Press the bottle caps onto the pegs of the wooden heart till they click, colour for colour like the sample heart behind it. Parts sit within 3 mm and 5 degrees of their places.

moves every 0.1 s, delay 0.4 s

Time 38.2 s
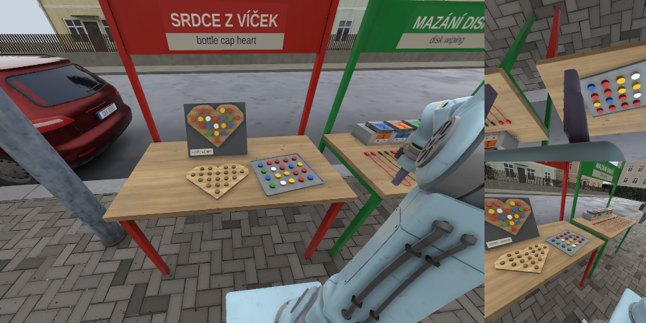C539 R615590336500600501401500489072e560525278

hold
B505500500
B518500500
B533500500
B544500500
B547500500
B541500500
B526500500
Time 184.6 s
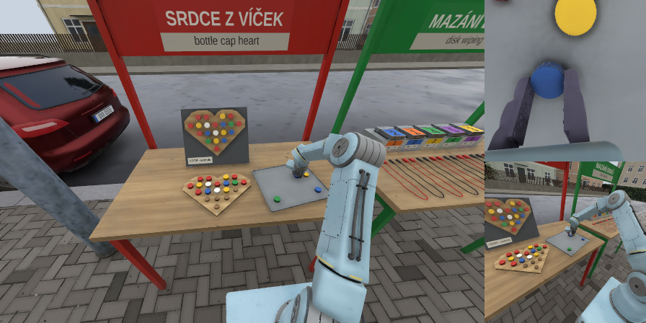C539 R581660419522594526577500437030e577565339

R452494486
R452497485
R451498485
R451499486
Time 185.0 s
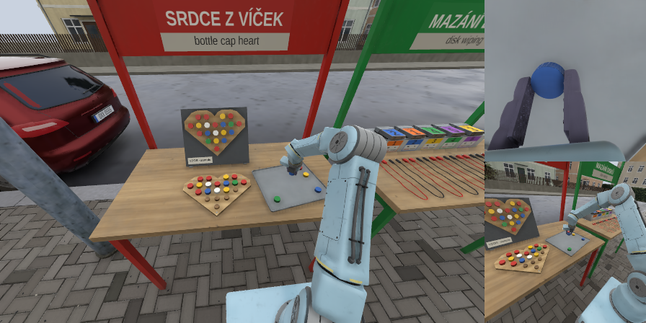C539 R569652415521594526577500437030e570558335

R451499486
R451499485
R451500485e476497499
R452501485e476499500
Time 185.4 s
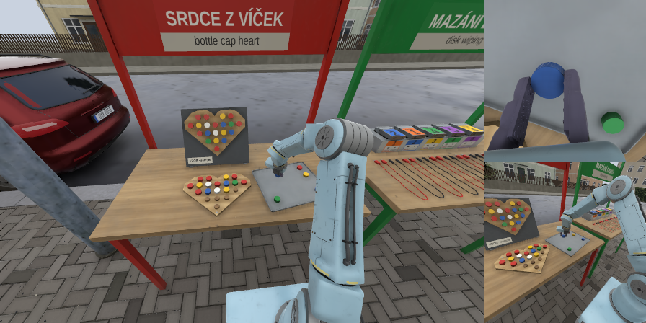C539 R548650409522594526577500437030e558553334

R451501486e474500500
R450500486e473501500
R453501486e474502500
R458503487501499500500e476503501
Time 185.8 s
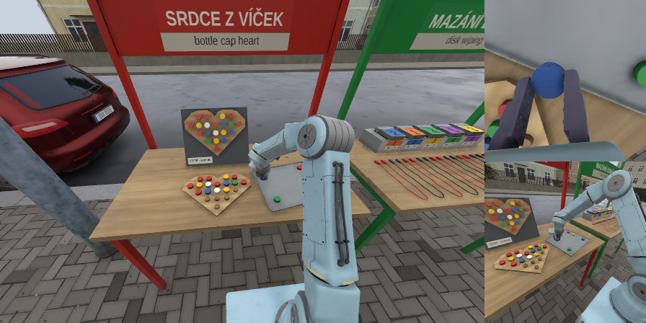C539 R526650402521594526577500437030e546551333

R465504490
R475506493500500500500
R484508496
R493506498
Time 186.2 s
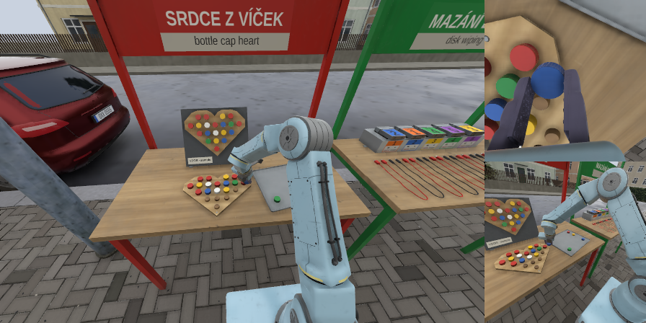C539 R505650395521594525577500437030e535551333

R498502499
hold
hold
R500508500
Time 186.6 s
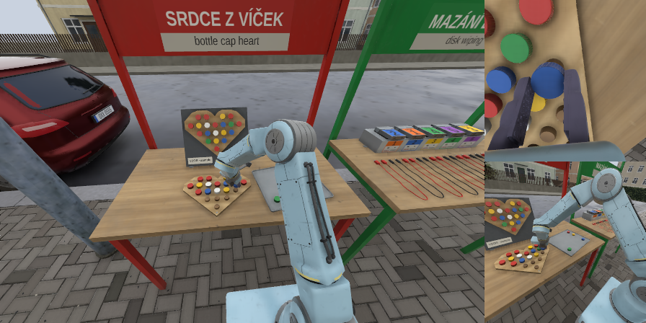C539 R493653392521594526578500437030e527553334

R500516501
R500518501
R500513500
R500511500
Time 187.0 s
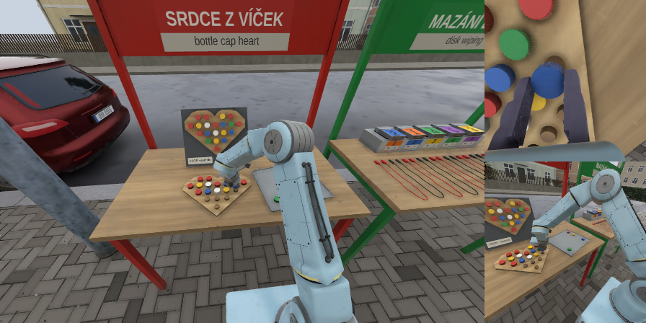C539 R493654392521594526578500437030e527553334

R500511500
R500512500
R500513500
R500513500
